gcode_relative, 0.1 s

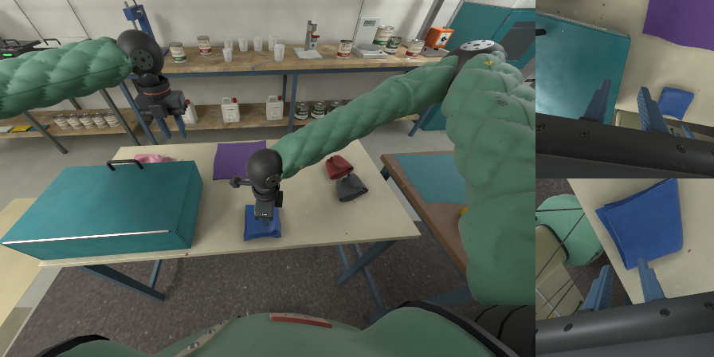R 429 -26 123, 0 0 -100, 99 -17 0, 34. L 639 233 292, 0 0 -100, 0 -100 0, 36. Base. Head -5 48. Camera 135 -5 627, 66 -6 -75, -9 -100 0

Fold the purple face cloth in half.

T1 G91 G1 X11.8 Y-8.5 Z6.3 A0.0 B0.0 C-0.8 S33.6
